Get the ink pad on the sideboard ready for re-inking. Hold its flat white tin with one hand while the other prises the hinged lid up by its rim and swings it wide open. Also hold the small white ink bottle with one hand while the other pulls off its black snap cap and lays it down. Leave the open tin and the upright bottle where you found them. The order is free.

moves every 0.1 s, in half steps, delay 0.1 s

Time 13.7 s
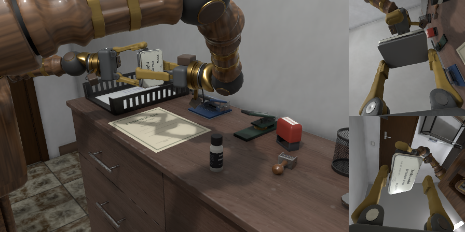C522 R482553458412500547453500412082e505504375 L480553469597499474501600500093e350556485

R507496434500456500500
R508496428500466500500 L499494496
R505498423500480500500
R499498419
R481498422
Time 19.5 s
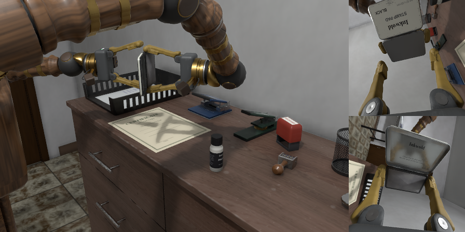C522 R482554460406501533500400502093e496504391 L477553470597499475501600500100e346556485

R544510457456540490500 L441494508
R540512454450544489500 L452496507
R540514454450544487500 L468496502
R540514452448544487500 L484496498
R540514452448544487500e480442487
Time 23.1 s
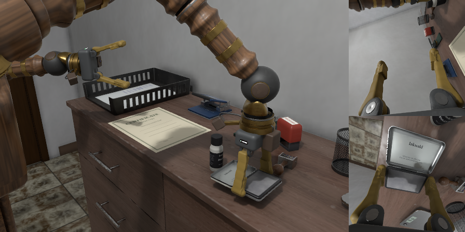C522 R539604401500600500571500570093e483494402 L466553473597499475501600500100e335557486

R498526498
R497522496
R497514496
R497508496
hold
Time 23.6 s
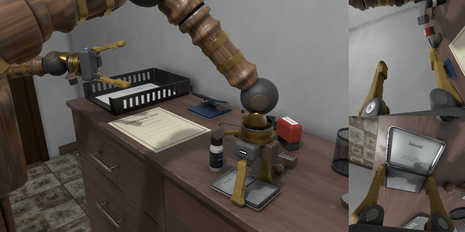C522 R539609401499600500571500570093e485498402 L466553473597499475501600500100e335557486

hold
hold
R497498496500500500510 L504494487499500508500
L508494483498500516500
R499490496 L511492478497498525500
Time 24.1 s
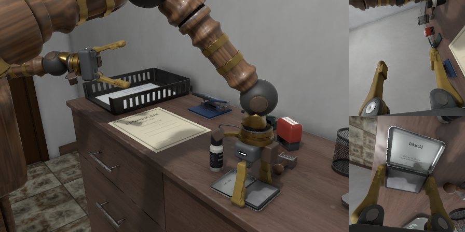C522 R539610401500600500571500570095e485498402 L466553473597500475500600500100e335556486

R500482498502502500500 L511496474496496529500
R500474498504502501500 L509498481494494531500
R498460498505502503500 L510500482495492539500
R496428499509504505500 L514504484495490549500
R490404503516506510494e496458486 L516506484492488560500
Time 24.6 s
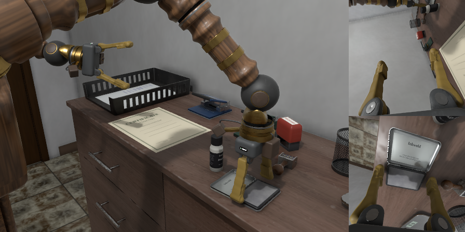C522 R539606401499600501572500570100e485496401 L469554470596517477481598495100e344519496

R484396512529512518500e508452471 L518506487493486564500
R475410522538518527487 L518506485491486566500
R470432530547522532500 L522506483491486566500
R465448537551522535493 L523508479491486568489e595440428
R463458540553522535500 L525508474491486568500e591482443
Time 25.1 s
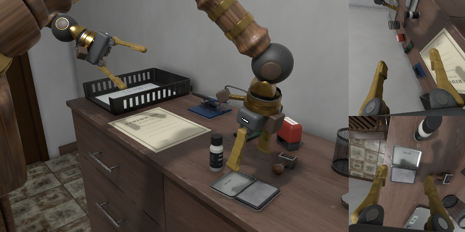C522 R536589404488597521578497562086e486482393 L473556467582554481443581486100e364483484

R463462542553524535492 L525512474491486568474e587520457
R465472541553524535500 L526516472489484566500e591552469
R467496539551522535500 L526520470489484566483e600572466
R471534538547520530500 L528520466489486564500e609588456
R478564533538516525500 L523518464490488558490e606598453
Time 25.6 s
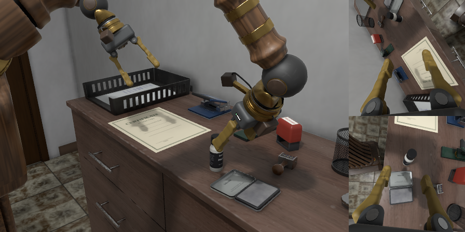C522 R528583414471575559589497546072e497482376 L480560462547586482413542473060e384481470

R485568524527512518500 L516514469491492548500e593598455
R490554514518508512500 L507510477495494533500e572584464
R493530505
L495502491499498508500
hold
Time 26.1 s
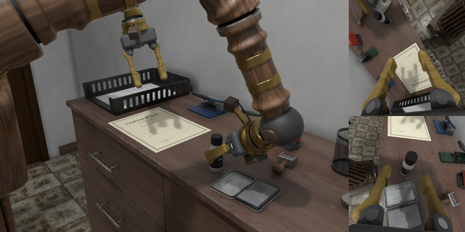C522 R526594418468562572592500540072e504494372 L483562458524595479407516467054e394490465

L495498497
hold
hold
R490512516
R484526532
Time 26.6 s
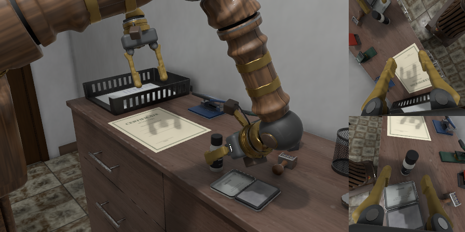C522 R526595418469561573592500540072e504494372 L483562458523595479407515467054e395490464

R478540547
R477542550500500500478
R478536542
R482526531
R487516520
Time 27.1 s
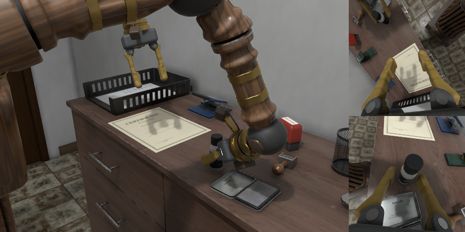C522 R523602428468561572592500540050e503500377 L483562458523595479407515467054e395490464

R491510511
hold
hold
hold
R497498496500500498460
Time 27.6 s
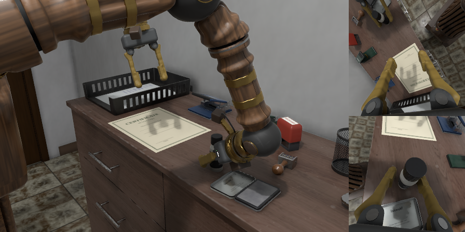C522 R521604430468561572592500540050e503502379 L483562458523595479407515467054e395490464

R497498496500500498460
R497498496500500500460
R497498496500500500465
hold
hold
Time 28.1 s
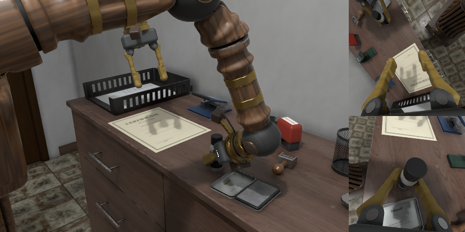C522 R521604430468561572592500540028e503502379 L483562458523595479407515467054e395490464

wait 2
R499484496
R498468498
R492440501e486474518
R479422511500494500500e477456523
R450426533500486500500e467460541
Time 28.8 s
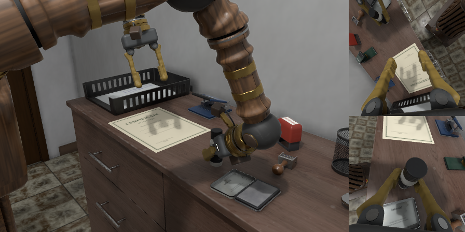C522 R521597431468561572592500540028e501496379 L483562458523595479407515467054e395490464

R421444556500476500500e460474558
R397464573500468500500e454492573
R386476581500466500500e451506580
R380480583500464500500e447512580
R380482583500464500500e445518581
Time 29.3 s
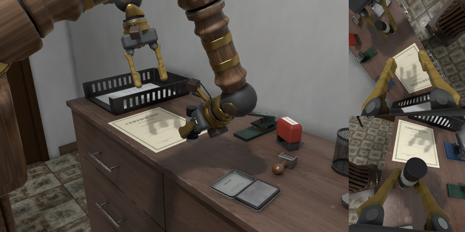C522 R504590443456562565583500556028e494488387 L483562458523595479407515467054e395490464

R384482579500466500500e444520577
R393484574500468500500e447526570
R415488556502474500500e457530556
R439490539502482500500
R467492521 L495498497
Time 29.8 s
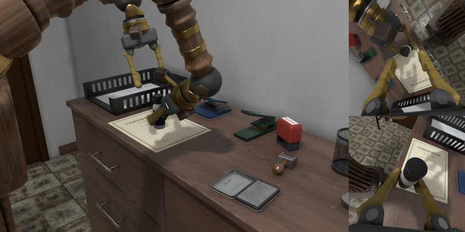C522 R484587458443562554569500573028e483487399 L483562458523595479407515467054e395490464

hold
R494496501
hold
hold
R497498496500500500500 L495514497
L495528497e517558504
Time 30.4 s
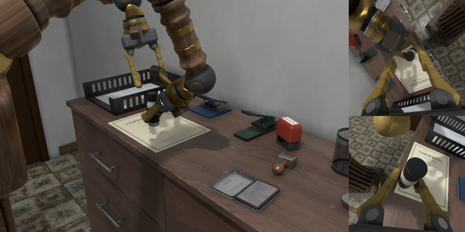C522 R481586460441562553567500575028e481487401 L483562458523595479407515467054e395491464

L495542497
L494544497500500500488
L494540497
L495530497
L495518497
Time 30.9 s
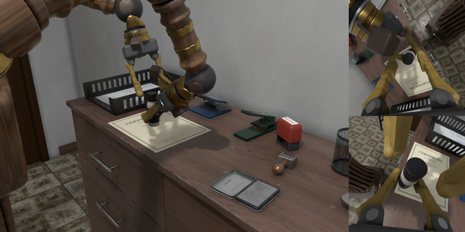C522 R481587460441562552567500575028e481487401 L483569458522595479407515467042e395496466

L495510497
hold
hold
hold
L495498497502500500460
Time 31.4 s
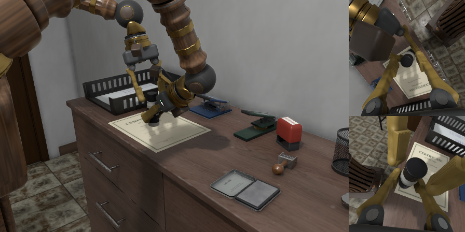C522 R481587460441562552567500575028e481487401 L483572458523595479407515467042e396497466

L495498497502500500460
L495498497502500498461
hold
L494498497500500500500
L494498497500500500500
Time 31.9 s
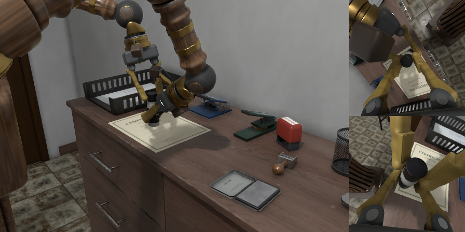C522 R481587460441562552567500575028e481487401 L483572458523595480407516467026e396497466

L495498497
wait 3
L495496497
R499500496 L495492497
L495488497
R499502496 L495484497
L494480497
L494474497
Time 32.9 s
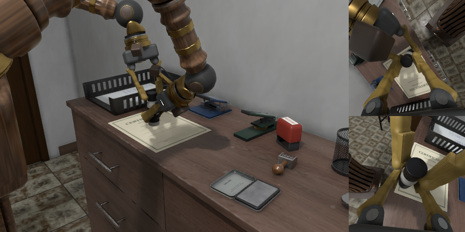C522 R481586460441561553567500575028e481487401 L483572458523595480407515467026e396497466

L495468497
R497506496 L495462497
L494470497
R497494496 L495472497
L495476497
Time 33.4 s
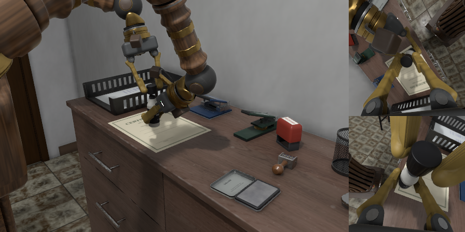C522 R481587460441562552567500575028e481487401 L483566458523595479407515467026e395494466

R497496496 L495482497
L494488497
hold
hold
hold
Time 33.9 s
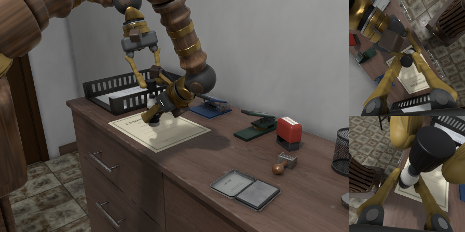C522 R481587460441562552567500575028e481487401 L483564458523595479407515467026e394493466

R507498491500502500500
R514500484500504500500
R514500484 Le516544500
R509500489500504500500 Le513560508
Le512576514
Le514580512
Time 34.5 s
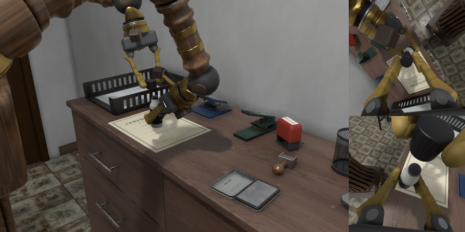C522 R483587458442562554568500573028e482487400 L483563458523595479407515467026e394497468

Le513582508
Le513582504
Le518580497
R507498489502502500500 L499500494500498500500e522574487
R532502471502510500500 L508502483500494500500e529554474
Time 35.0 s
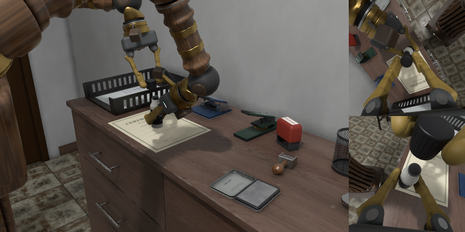C522 R483587459442562554568500573028e483487400 L483563458523595479407515467026e393509472

R560504451500520500500 L520506467500486500500
R584508434500526500500 L537514444502476500500
R598510424500530500500e551530461 L543534435502472500500
R603512417500532500500e553534458 L537570446502474498500
R605512415500534500500e550536457 L521602465500480498500
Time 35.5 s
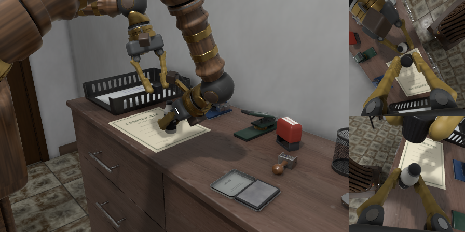C522 R495588450449561561577500564028e489487393 L489566452524595482411515458026e398512467

R605512416500534500500e548538455 L507626481500484498500
R600518419500532498500e544544457 L500632488500488498500
R589530427500528498500e540556466 L499632490502490500500
R569544442500522498500 L495624491502490500500
R541554464500514500500 L493600495502492500500
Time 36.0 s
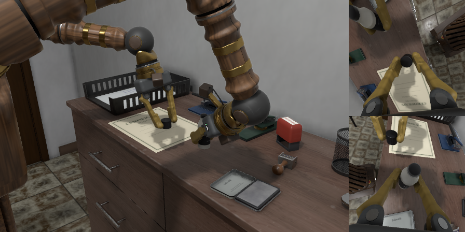C522 R516592434464561570589500545028e498491381 L493590447527595484416515448026e402524461

R520554481 L493574495
R505546491 L492548497
R499534496 L491532495500498500500
R497524496 L491520495
R497516496 L491514495
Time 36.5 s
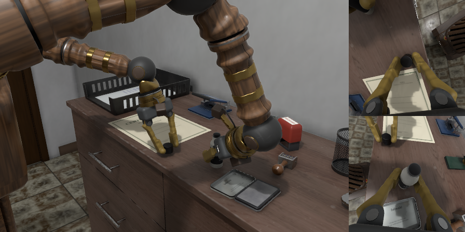C522 R522602430468561572592500540028e502500379 L493606447527595486418515445026e403533457

hold
hold
hold
R497498496500500500536 L489498495502500498520
hold
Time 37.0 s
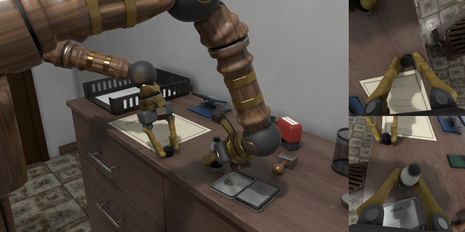C522 R521604430468561572592500540028e503502379 L493608447527595486418515444026e403535456

L489498495
hold
hold
hold
R498498498 L485502492498500502500
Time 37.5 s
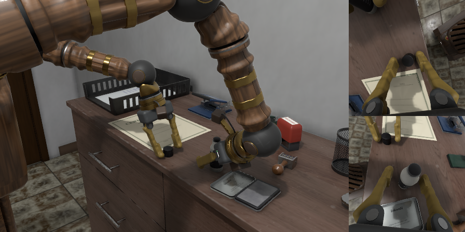C522 R521604430468561572592500540064e503502379 L493608447528595486419516444043e403534456

L487494492
L487484492
R499492490 L487458492
R503486481 L492428497
R510472468 L494402497
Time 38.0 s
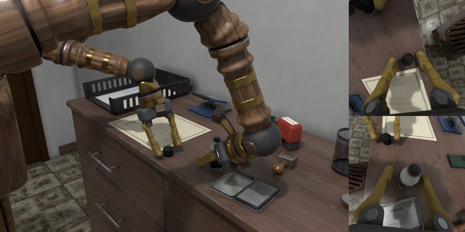C522 R522604430468561572592500540064e503502379 L493605447527595486418515444046e403534457

R516460455 L494386497
R521448447 L494382497
R522438442e498474488 L493388495
R522422442 L495410495
R518406445 L495436497
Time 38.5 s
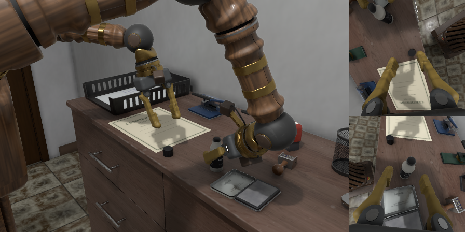C522 R526594420469561572592500540064e503493373 L493582447527595486419515444046e401520463

R517400449 L495462497
R516404455 L494480497
R511422464500500500500
R509442475e491484505
R504466483
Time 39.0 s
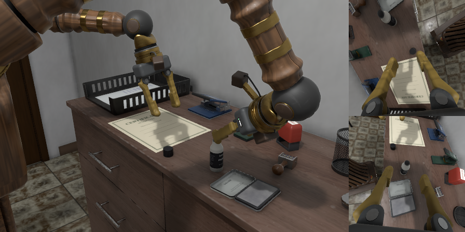C522 R529578412469561572592500540064e501482367 L493577447527595486418515444046e401517463

R501482490
hold
hold
hold
hold
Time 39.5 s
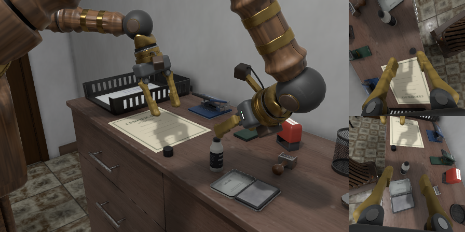C522 R530575411469561572592500540064e499479367 L493577447527595486418515444046e401517463

hold
hold
hold
hold
hold
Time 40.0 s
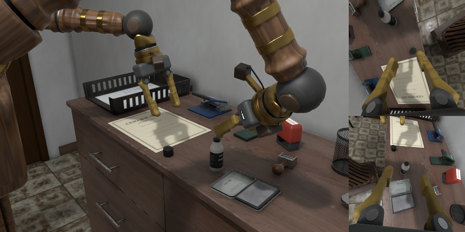C522 R530575411469561572592500540064e499479367 L493577447527595486418515444046e401517463

done
